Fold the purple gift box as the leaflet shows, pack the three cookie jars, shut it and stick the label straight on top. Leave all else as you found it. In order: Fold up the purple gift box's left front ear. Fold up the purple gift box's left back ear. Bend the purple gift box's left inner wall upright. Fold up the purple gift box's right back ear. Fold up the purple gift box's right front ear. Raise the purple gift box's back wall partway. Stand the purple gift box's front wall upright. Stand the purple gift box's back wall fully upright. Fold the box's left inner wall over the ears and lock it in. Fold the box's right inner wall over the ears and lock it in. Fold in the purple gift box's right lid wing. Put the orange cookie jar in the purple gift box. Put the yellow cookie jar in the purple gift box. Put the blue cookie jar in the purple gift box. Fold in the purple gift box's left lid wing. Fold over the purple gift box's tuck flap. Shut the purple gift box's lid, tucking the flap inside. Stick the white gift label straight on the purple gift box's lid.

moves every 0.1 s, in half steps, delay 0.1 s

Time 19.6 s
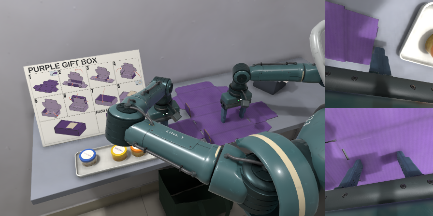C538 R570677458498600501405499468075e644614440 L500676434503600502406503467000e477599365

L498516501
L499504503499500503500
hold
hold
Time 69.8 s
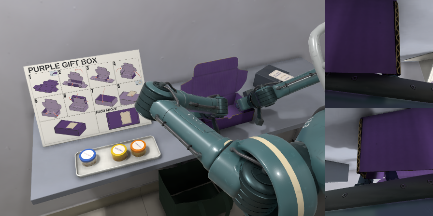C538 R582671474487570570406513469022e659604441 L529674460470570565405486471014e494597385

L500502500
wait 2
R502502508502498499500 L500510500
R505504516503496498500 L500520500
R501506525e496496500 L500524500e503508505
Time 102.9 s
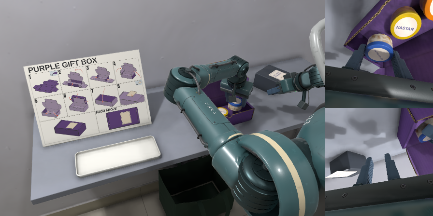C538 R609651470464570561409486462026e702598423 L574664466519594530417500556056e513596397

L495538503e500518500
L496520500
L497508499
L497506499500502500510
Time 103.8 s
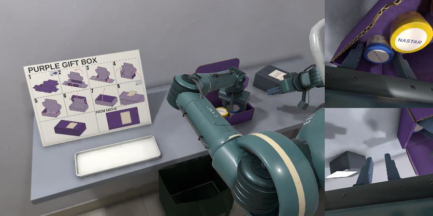C538 R609651470464570561409486462026e702598423 L574674467520593530417499556066e514601398

L499466494
R494500499 L493430488
R468500489501502494500 L479416480506504501500
R439504481504502488500e425488551 L460422473510508501460e446448465
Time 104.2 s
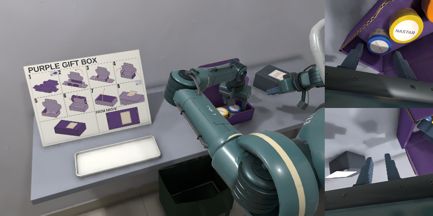C538 R608651469464570562408486462026e701598424 L573664466520593531418499557066e512596397

R418508478506502487500e398488560 L436440464513512502460e430456451
R412512479506504487500e386494556 L421462459513512502460e418474440
R426534491504504488500e395512543 L412480460513512502460
R447556505505502490500e419524529 L409492462513512502460
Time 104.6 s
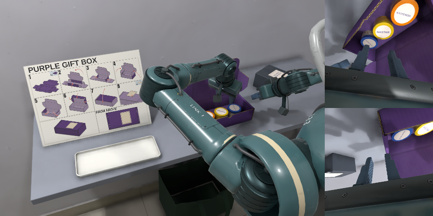C538 R590654465472571565407496464026e681596435 L558652458522590538423492563037e497587386

R472562512503500493500e448528515 L405496472513512502500
R490552513 L404494482513512502500
R498534508 L401494493511512503500
R501514502500500500483 L402490504511512503500
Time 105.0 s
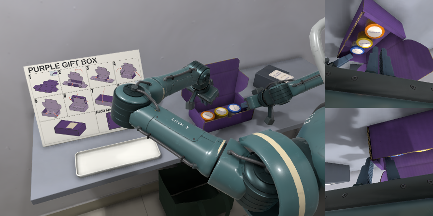C538 R585666467476571566406501465026e668601439 L537650452524586545429484569001e481589369

R500504500 L402488516513510502500
L404488527513510502500
R500506500 L414492544513512502500
R500508500500500500497 L428496558513512502500
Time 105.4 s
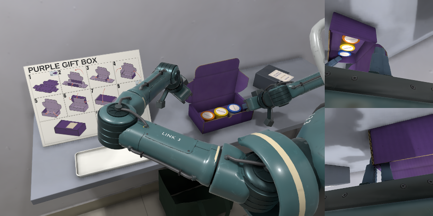C538 R585667467476571566406501465010e668603440 L515648456527582551435477573000e474594359

L467504572513512502500e520514540
L509508576514512503500
L541508555514512503500
L551508522513510502500
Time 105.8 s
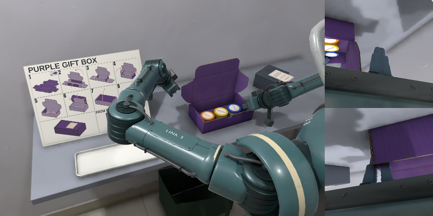C538 R585667467475571566406501465009e668603439 L511649471531577556442469576000e478598366

L537504487508506502500
L521502461503502501500
L520500445
L531498439e478482457
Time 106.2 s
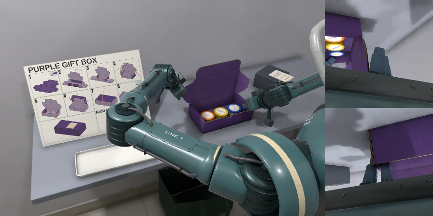C538 R585667467475571566406501465009e668603439 L518650467533574558446465576000e477599365

L538496451e487480471
L541496468
L549498484
L556494499
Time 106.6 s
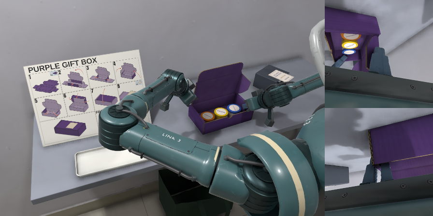C538 R584667467474570566407500463009e669603439 L526649457532575558445464576000e474596359

R501510502 L551494511
L539498518
L521502515
hold
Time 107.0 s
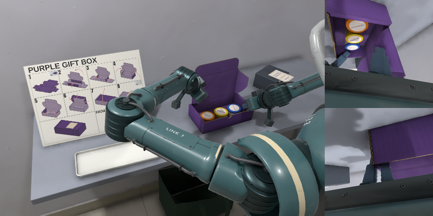C538 R584667467475571566406500465009e669603439 L535648459533575558445465576000e477595365

hold
hold
L507480481502500508500
L516456462504498518500e498456485
L520432464505496523500e506442491
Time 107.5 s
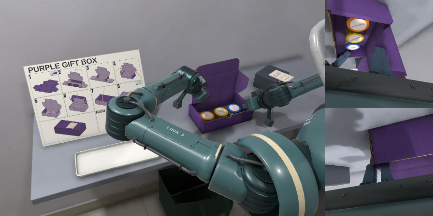C538 R584667467475571566406500465009e669603439 L536647458531575559446463576000e477593365

L521422477505496523500e515444502
L522416494505496523500e526440512
L522414505505496523500
L519414516505496523500
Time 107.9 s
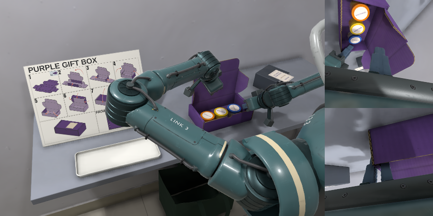C538 R584667467475571566406500465009e669603439 L541630452516576562452451572000e480581365

L518418526505496523500
L517428546505496523500
L512446565505496523500e561460542
L503480578505496523500e562478547
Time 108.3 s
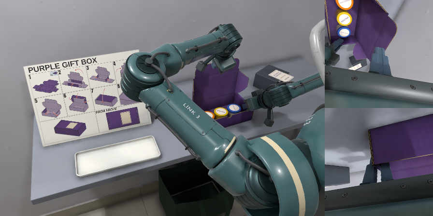C538 R584667467475571566406500465009e668603439 L546612458501576565459440569000e491569371

L496512582505496523500e556500550
L497540568506496522500e547512546
L498556546506498522500
L499554522506498522500
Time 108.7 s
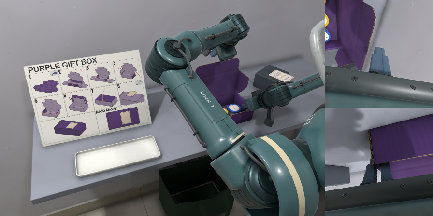C538 R584667467475571566406500465009e668603439 L546612474486572568468432566000e503567382

L502540499506496522500
L512524469
L519514446
L523518434498500501500e493484485
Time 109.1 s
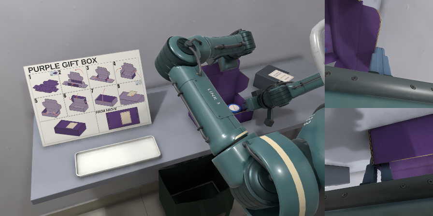C538 R584667467475571566406500465009e668603440 L547620474474566571477425562000e507568385

L524522431e496484486
L522526437e496490490
L519528444e498496497
L516534453e498502501
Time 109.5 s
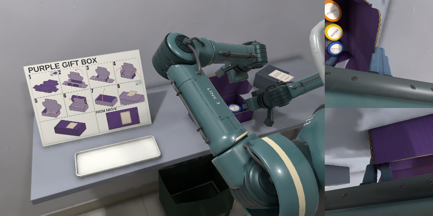C538 R584667467475571566406500465009e669603439 L553623460474566571478425562000e506565382

L514542461e501508506
L509554473e503516512
L505562485e504524518
L498562501
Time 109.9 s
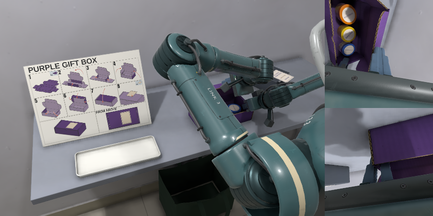C538 R584667467475570567407501464009e669603439 L555631452474565571478424561000e507567384

L494558513
L491544520
L492532521
L493520516
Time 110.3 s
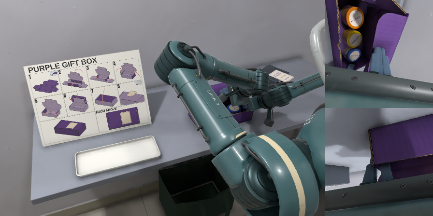C538 R584667467475571566407501464009e668603439 L555641454474565571478424562000e507573387

L496512509
hold
L498508504496500498500
hold
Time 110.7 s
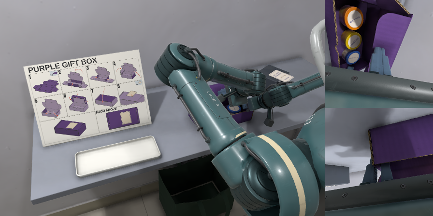C538 R584667467475571566407501464009e668603439 L554643456474566571478424562000e508574388

hold
R502502499499502498515 L489508467496508505500
R502490496 L475506433494518509500
R501464494500500500500 L451498420493520511500e441474442
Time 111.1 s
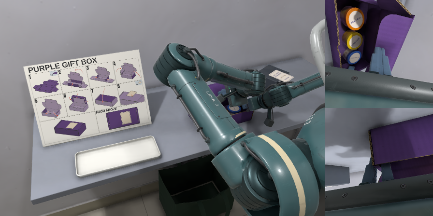C538 R585668467476571566406501465015e668603439 L553644453475566570480425563000e506573387

R506448494500498500500 L431490425495520510540e429474424
R513444499501484497500 L415488449495520510540e418484409
R515444505500470493476 L403486475493520511540e415504400
R519450516499464491500 L405482509493518511539e423526409
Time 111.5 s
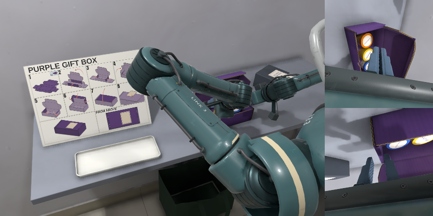C538 R586658466473571565409502460024e673597438 L539642438480567571497427568008e490569371

R521456530498462492500 L413480542495518510500e448530435
R508464540499462494500 L442480573496520512500
R491468543500462493500e514472489 L478482591496518512500
R483474541499462491500 L512488580498510508500
